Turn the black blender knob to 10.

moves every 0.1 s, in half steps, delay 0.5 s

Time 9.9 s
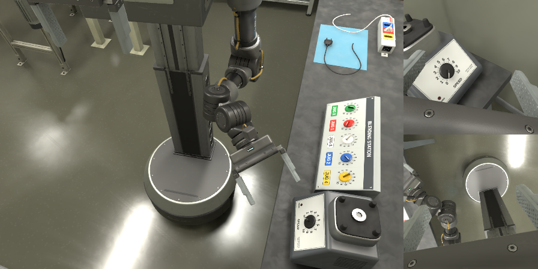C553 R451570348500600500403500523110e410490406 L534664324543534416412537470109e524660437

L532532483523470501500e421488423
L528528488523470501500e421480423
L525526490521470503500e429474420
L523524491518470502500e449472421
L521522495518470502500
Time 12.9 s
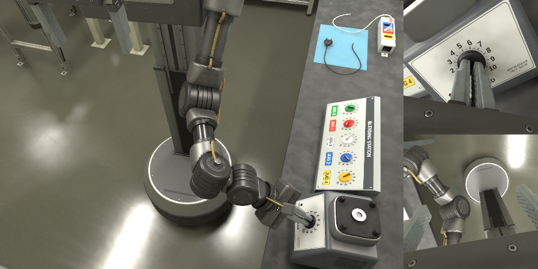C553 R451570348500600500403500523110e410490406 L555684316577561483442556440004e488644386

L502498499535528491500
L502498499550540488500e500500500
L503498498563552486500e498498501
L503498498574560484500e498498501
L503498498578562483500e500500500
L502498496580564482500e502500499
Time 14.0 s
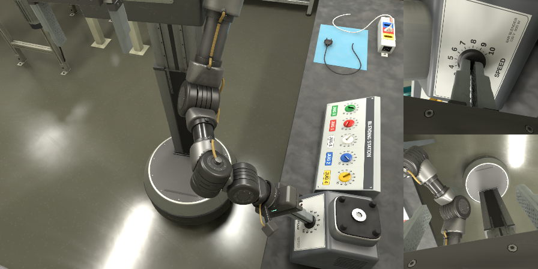C553 R451570348500600500403500523110e410490406 L556683316577561483445578531004e488644385

L499502496578564483500
L498502497580562482500e501498497
L498504497580562482500e494494495
L498504497581562484500e495496496
L499504498579562485500e499500498
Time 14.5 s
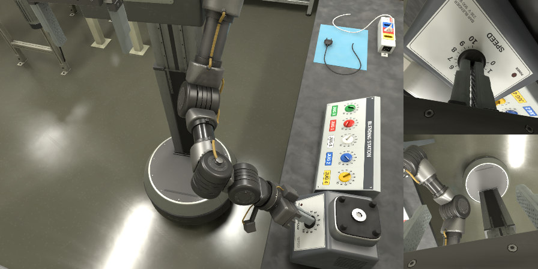C553 R451569348500600500403500523110e410490406 L556683315578561483496531595004e487643384

L497504499578562483500e500500500
L497504499580562482500
L498506501580562482500e502500499
L498506501580562482500
L499504503580562482500e498500501
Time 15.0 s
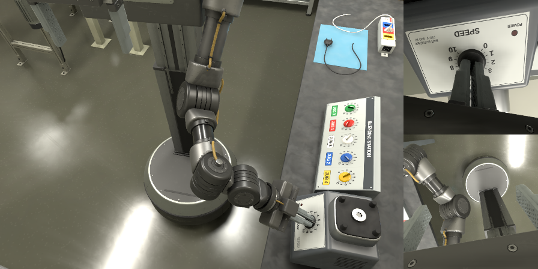C553 R451570348500600500403500523110e410490406 L556683314577561483550457575004e487643383

L499504503578562483500
L499504503574558484500e497500502
L501502504565550485500
L502502503550538488500
L502502503533526492500
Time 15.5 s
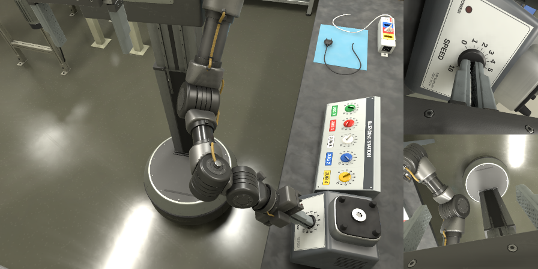C553 R451570348500600500403500523110e410490406 L555684314577561483560421489004e487643384

L504500502518514495500
L504500502506506498500
hold
hold
L504500502500498500512
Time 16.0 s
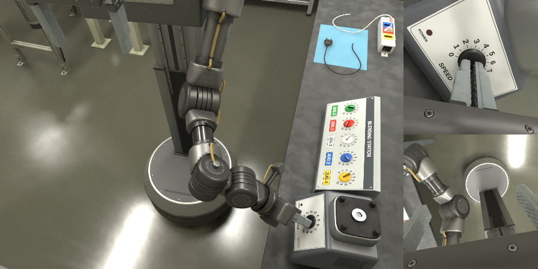C553 R451570348500600500403500523110e410490406 L554684314577561483530441425004e489644384

hold
L503500501
hold
L497498499500500500509
L491492501
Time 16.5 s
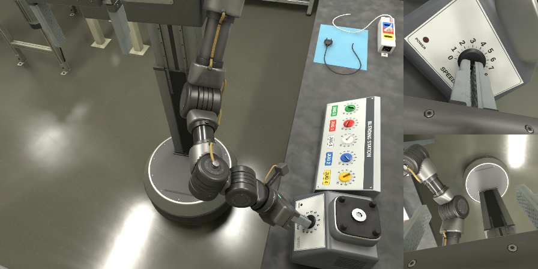C553 R451570348500600500403500523110e410490406 L554684314577561483525445420004e489644384

L483486504
hold
L496496501e513504501
L500498500500500500511e527510501
L496496498500506500500
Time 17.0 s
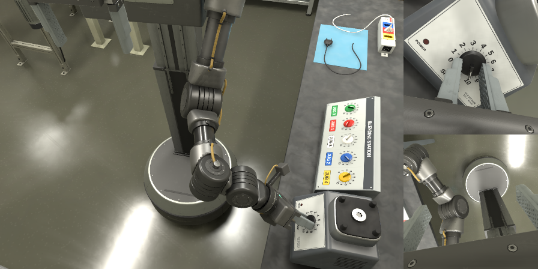C553 R451570348500600500403500523110e410490406 L555684314577561483526446420025e489644384

L490488492500512500521
L482476488500520500500
L475466485502528499534
L472460483502532499500
L470458481500532500532e511514524
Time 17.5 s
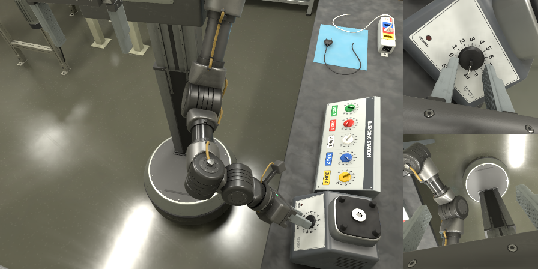C553 R451570348500600500403500523110e410490406 L553682315577561483525445420036e491645386

L473462482500530500500e514512517
L477468484502524499512e507506510
L482476488500516500500e509504503
L487484492499510498500e517504500
Le514504500
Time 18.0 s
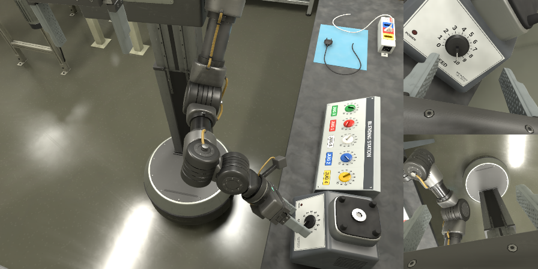C553 R451570348500600500403500523110e410490406 L546674311571562466506446416091e491648392

hold
hold
hold
hold
hold
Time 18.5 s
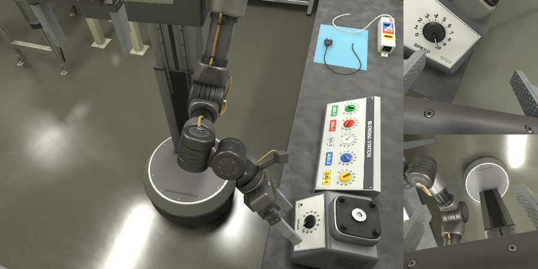C553 R451570348500600500403500523110e410490406 L541667307565561454491446416110e494650393

hold
hold
hold
hold
hold
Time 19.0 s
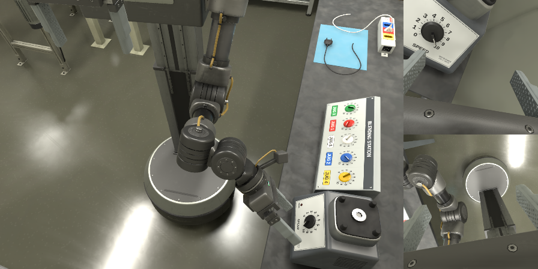C553 R451570348500600500403500523110e410490406 L542667307565561454491446416110e494650393

hold
hold
hold
hold
hold
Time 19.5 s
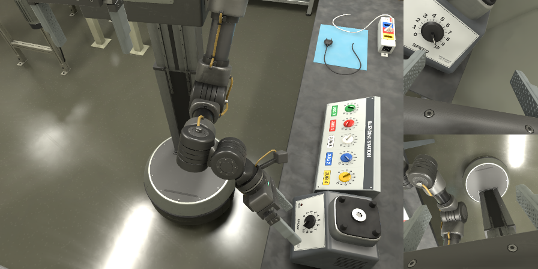C553 R451570348500600500403500523110e410490406 L542667307565561454491446416110e494650393

done
